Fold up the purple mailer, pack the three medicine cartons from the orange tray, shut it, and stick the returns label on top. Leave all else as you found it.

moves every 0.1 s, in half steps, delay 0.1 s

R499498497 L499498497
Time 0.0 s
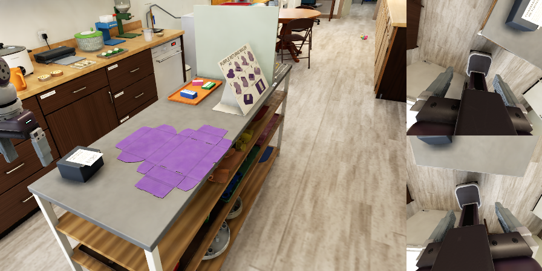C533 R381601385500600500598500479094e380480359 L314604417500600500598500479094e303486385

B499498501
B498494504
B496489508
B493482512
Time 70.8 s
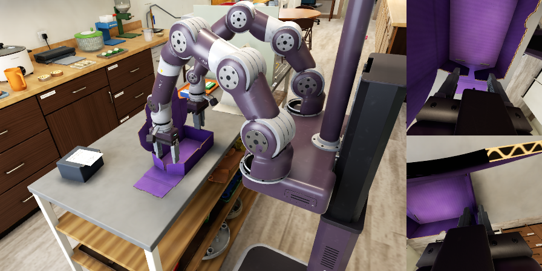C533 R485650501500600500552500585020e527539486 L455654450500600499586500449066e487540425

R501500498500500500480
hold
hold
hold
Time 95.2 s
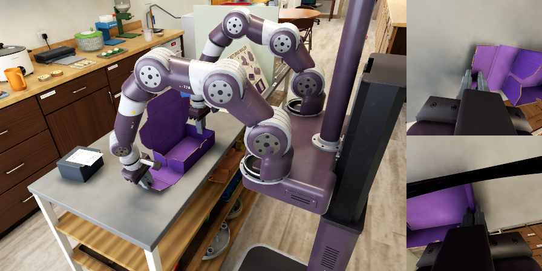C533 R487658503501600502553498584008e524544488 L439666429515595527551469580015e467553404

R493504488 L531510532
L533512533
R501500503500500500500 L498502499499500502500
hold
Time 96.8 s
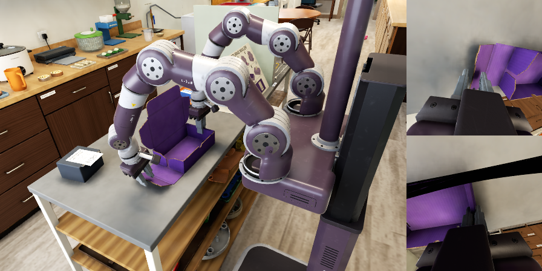C533 R487658503501600502554498584008e524544488 L439659428515596525551471581028e469549404

L484474468488500507500
L482490467488500507500
L486506473490500506500
L491510482493500506500
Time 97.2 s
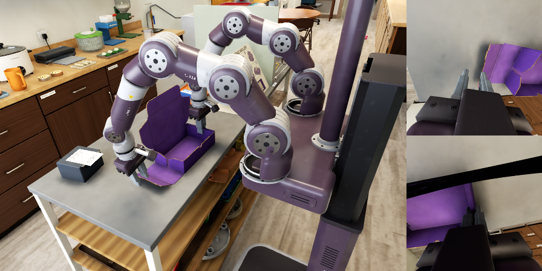C533 R487658503501600502554498584008e524544488 L435655422510598517552481583028e471544402

L497506492
L501500498497500501500
hold
L503498499500500500495
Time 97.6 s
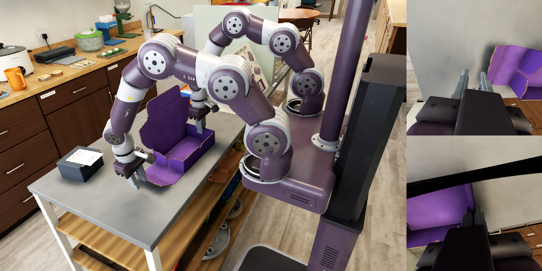C533 R487658503501600502554498584008e524544488 L434657420508599514552484584028e471545402

hold
L503498499500500500495
hold
L504498502500500500495
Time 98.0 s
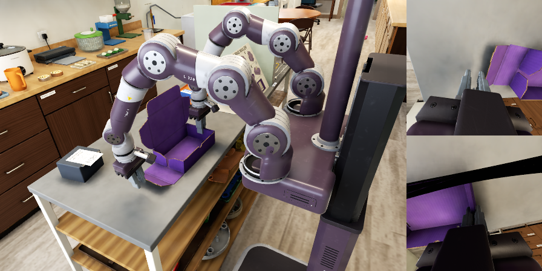C533 R487658503501600502554498584008e524544488 L434657420508599514552484584018e471545402

hold
L502498501500500500496
hold
L503498499500500500497
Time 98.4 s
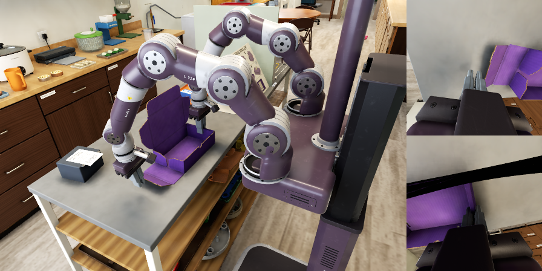C533 R487658503501600502554498584008e524544488 L434656420509599514552484584007e471545402

L503498499
hold
hold
L506522507
L508546515500502500500
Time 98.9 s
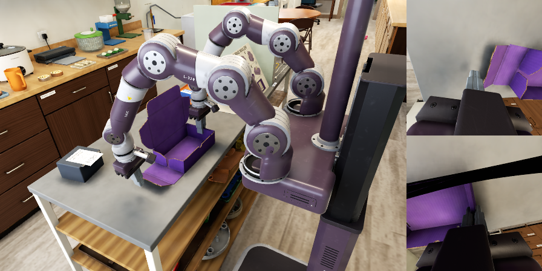C533 R487658503501600502554498584008e524544488 L434657420508599514552484584000e471545402

L508552515503502499500
L508544515508502497500
L522528528515500492500
L534512545519500489500
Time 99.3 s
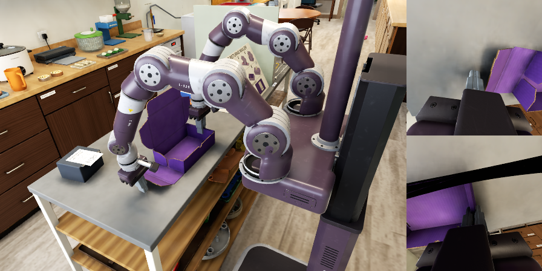C533 R487658503501600502554498584008e524544488 L436668424511598518553479582000e467552404

L537498553515500492500
L539488554509500495500
L541484553504500495500
L530470545
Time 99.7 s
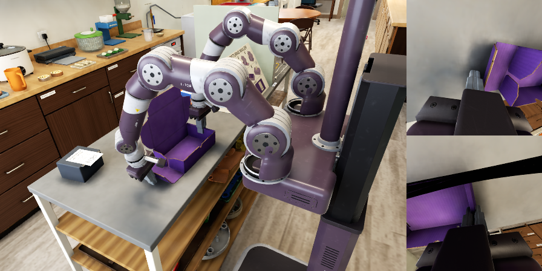C533 R487657503501600502554497584008e524544488 L443667434517595526551469580000e468553407

L517472524
hold
L505498503
hold
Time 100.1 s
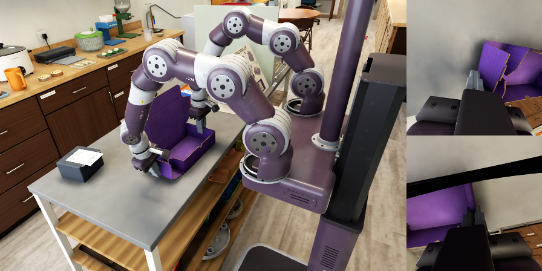C533 R487657504501600502554497584008e524544488 L446663438516595526551469580000e471549410

L506496505
L513480519
L524464534
L530460543504500497500
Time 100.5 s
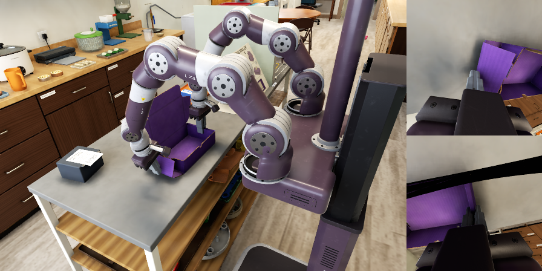C533 R487657504501600502554497584008e524544488 L447660441516595526551469580000e472548410

L535464548509500495500
L532470544512500493500
L528478538511502492500
L518488522507502494500
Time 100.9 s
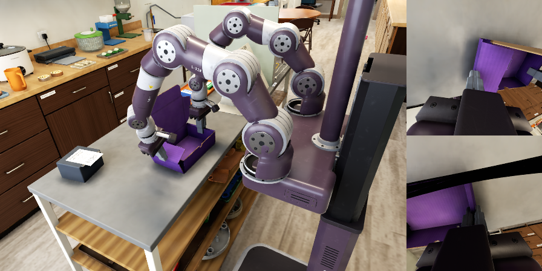C533 R487658504501600502554498584008e524544488 L453652450519593531550463578000e478543413

hold
L503498499
hold
hold
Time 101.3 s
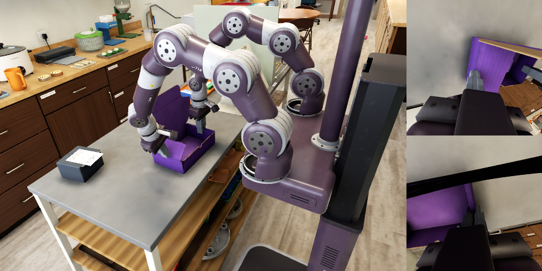C533 R487658503501600502554498584008e524544488 L454651452521592533550461577000e478542414

hold
L501504498504500497536
L498510495506500496540
L498518495505500498540
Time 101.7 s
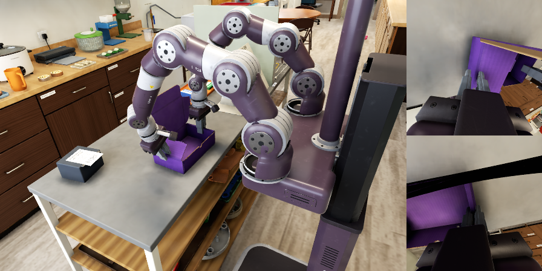C533 R487658503501600502554498584008e524544488 L454652451522591535549459577032e478543413

L503522499503500499505
L514518518496500503495
L526512534490500506495
L524512529479500512495
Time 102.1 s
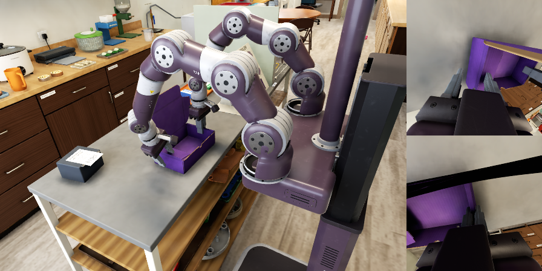C533 R487658503501600502554498584008e524544488 L455655453522591535550459576051e476545414

L514514513469500519500
L507518503465500523495
L504522502464500525496
L501530498467500522500
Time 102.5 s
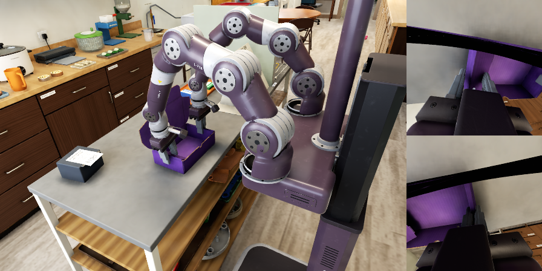C533 R487658503501600502554498584008e524544488 L457659456509598514553483583041e482544423

L499540497471500519497
L497540496476500517500
L498534495482500514495
L493522486490500506500
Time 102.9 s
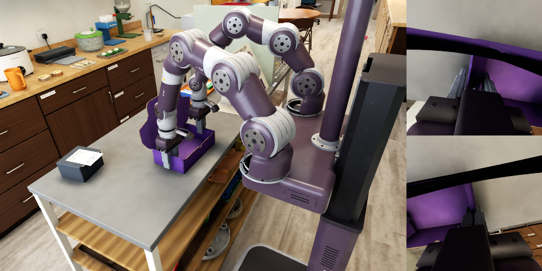C533 R487658503501600502554498584008e524544488 L457666456496600495554506584036e485549433

L491510478496500503495
hold
L496500485497500501495
hold
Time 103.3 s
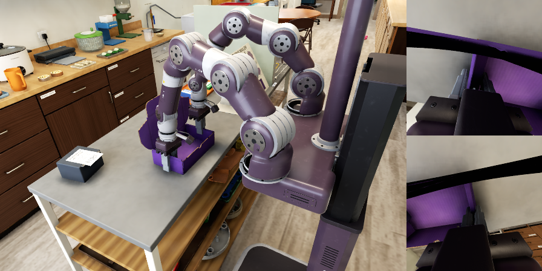C533 R486658503500600501554499584008e524544488 L455668455495600494554508584031e484551434

L498500490497500501500
L500502491501500498500
L498502490504500495495
L498500490507500494500
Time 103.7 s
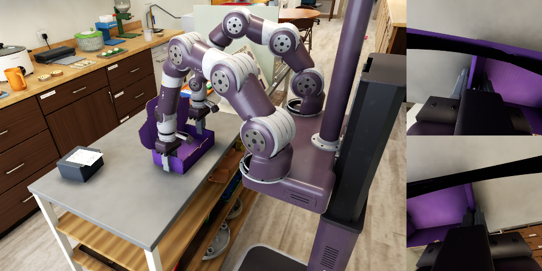C533 R487658503500600500554500584008e524544488 L456668455497600496554505584029e484551433

L498500490507500494495
L498504490501500498500
L496508489494500504495
L496512489
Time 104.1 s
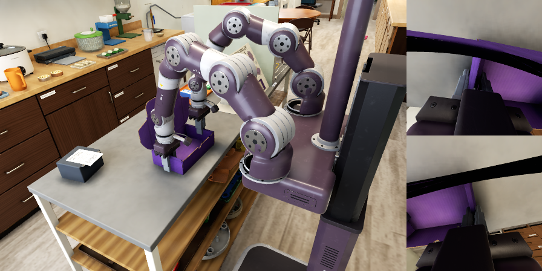C533 R486658502500600501554499584008e524544488 L456669455500600501554499584025e482551431

L496514489494500504495
hold
hold
L496508489
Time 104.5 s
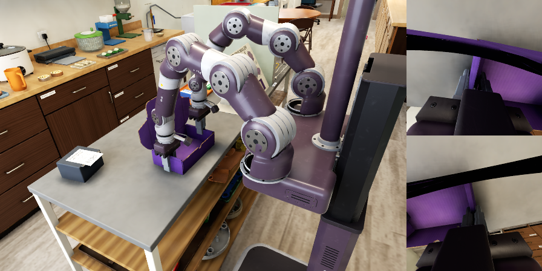C533 R487658502500600500554499584008e524544488 L456669455499600500554500584024e482551432

L499502488
L499500488488500506505
L497498488482500509500
L497498488484500510500
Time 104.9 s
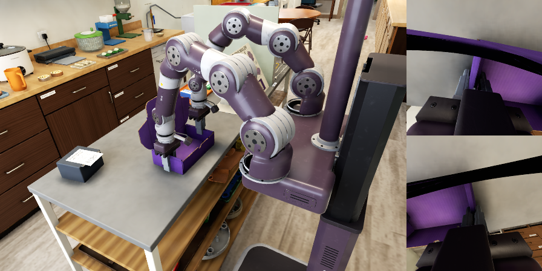C533 R486658503500600500554500584008e524544488 L455668455498600498554502584024e482551432

hold
L499504488495500502500
L500504491501500498500
L500502491504500495500
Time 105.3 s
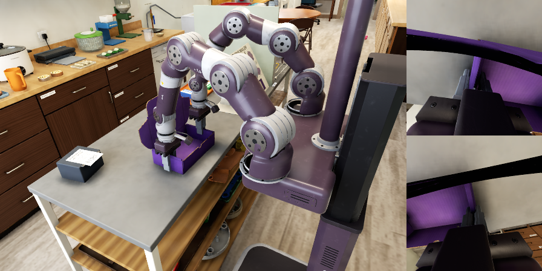C533 R487658503500600501554499584008e524544488 L455668455498600498554503584023e483551432

L500502491507500494505
L498504490500500500505
L498506490491500505505
L498510490490500506500
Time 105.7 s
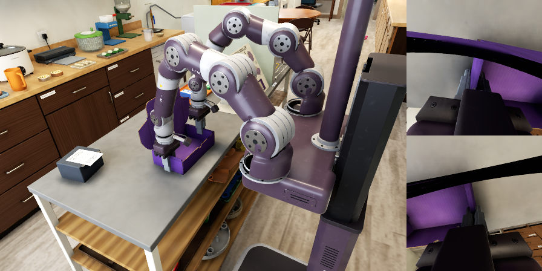C533 R487658503501600501554499584008e524544488 L456669455501600501554498584020e481551431

L498514490
hold
hold
L498508490
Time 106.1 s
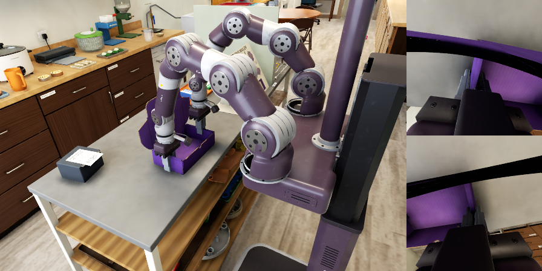C533 R487658503500600501554499584008e524544488 L456669455500600500554500584020e482551432

L498502490494500504508
L498500490488500507500
L498498490484500510505
L498500490487500509505
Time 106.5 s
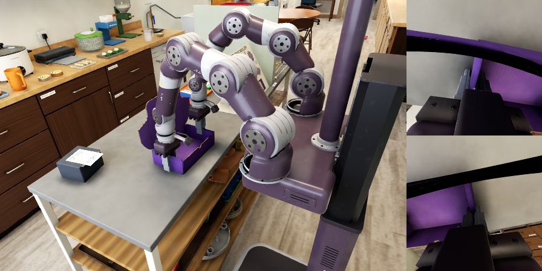C533 R487658503500600501554499584008e524544488 L455668454498600497554504584022e483551432

hold
L500502491495500502505
L502502492502500496500
L501502494507500494500
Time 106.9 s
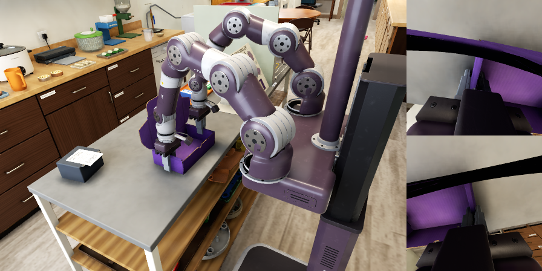C533 R487658503500600501554499584008e524544488 L455668454497600497554504584019e483551433

L501500494507500494505
L499504493501500498505
L499506493494500504505
L499510493
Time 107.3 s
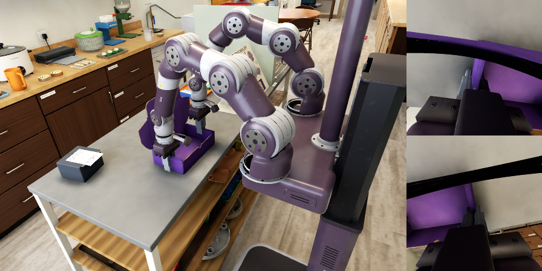C533 R487658503501600501554499584008e524544488 L455669454500600501554499584016e482551431

L499514493494500504500
hold
hold
L499508493
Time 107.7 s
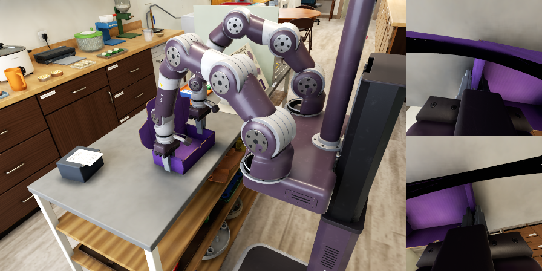C533 R487658503500600501554499584008e524544488 L455669454500600500554500584016e482551432

L499502493494500504510
L500500491488500506503
L501500494485500508495
L499500493488500507495
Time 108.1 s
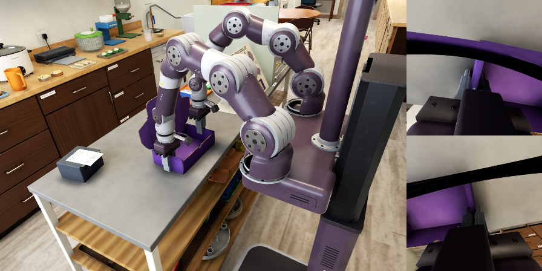C533 R487658503501600501554499584008e524544488 L455668454497600496554505584020e482551432

L501500494494500504495
L501502494
L501502494496500503495
hold
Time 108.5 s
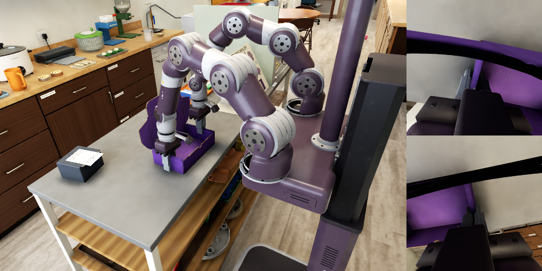C533 R487658503501600501554499584008e524544488 L455668454496600493553508584019e483551433

hold
L501502494496500503505
L503502495501500498500
L502502496504500495505
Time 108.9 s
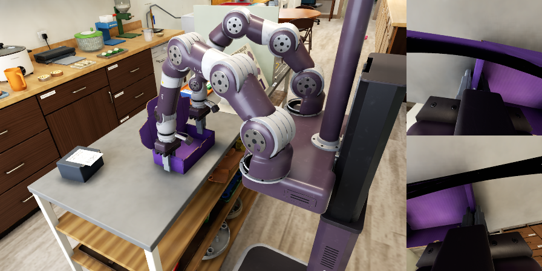C533 R487658503501600501554499584008e524544488 L455668454496600495554507584017e483551433

L502502496510500494500
L502502496510500494505
L501504494503500499500
L499508493494500504505
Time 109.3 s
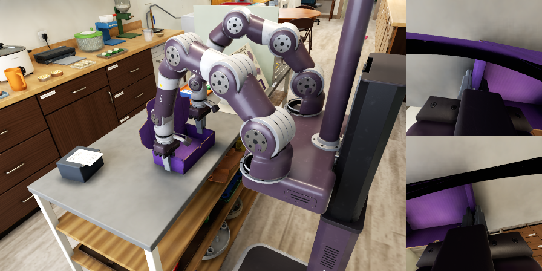C533 R487658503501600501554499584008e524544488 L455669454500600501554499584013e482551431

L499512493
L499514493
L499516493
hold
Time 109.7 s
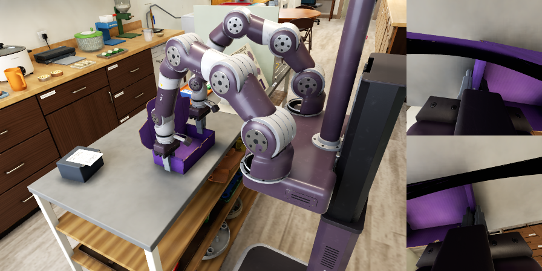C533 R487658503501600501554499584008e524544488 L455669454499600500554501584013e482551432

hold
hold
hold
hold
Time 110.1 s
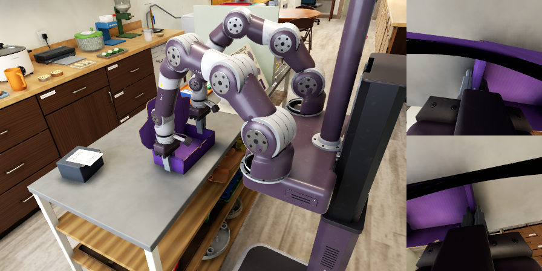C533 R487658503501600501554499584008e524544488 L455669454499600500554501584013e482551432

hold
L499514493496500503507
hold
hold
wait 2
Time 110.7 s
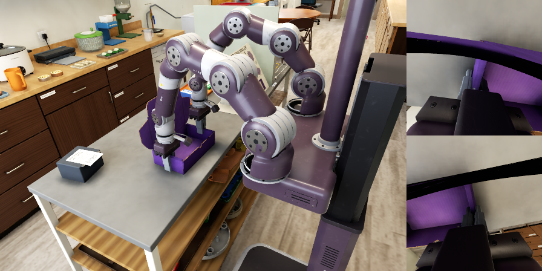C533 R487658503501600501554499584008e524544488 L455669454499600499554501584013e482551432

hold
L501508494
L501500494497500501510
L501500494497500501506
L502498496
L504480497
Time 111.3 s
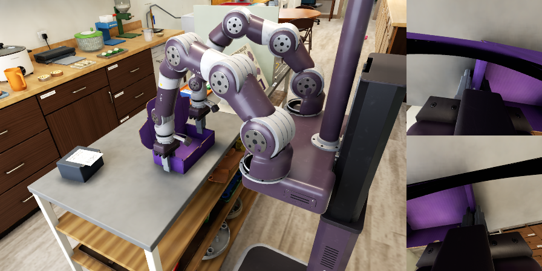C533 R487658503501600501553498585008e524544488 L455669454499600499554502584020e482551432

L503462499
L502452501
L502454501
L502470501
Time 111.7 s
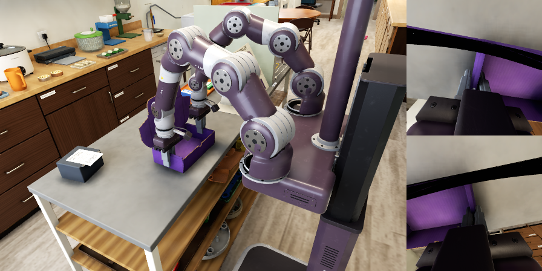C533 R487657503501600501554499584008e524544488 L456661454498600498554502584020e484546430

L500486500
hold
hold
L501498498500500500495
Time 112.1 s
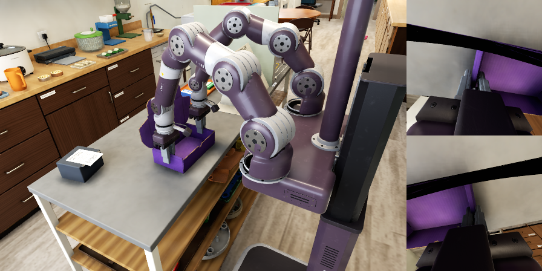C533 R487657503501600501554498584008e524544488 L456659454498600498554502584020e485544429

hold
L501498498499500502495
hold
hold
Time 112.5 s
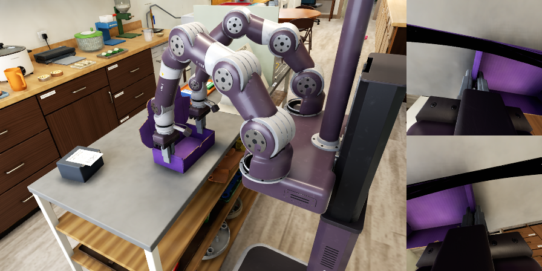C533 R487658503501600501554499584008e524544488 L456659454498600498554502584014e485544429

L500504496
L500510496500500500496
L499512497
L499514497497500501505
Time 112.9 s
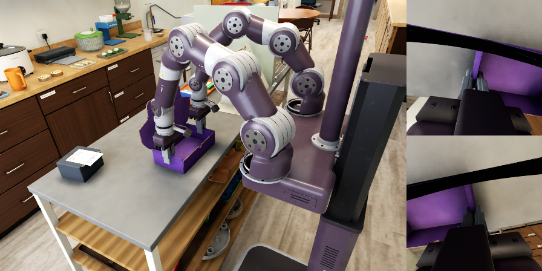C533 R487657503501600501554498584008e524544488 L456660454499600499554501584013e485545429

L499518497
L499522497
L499526497
L499528497
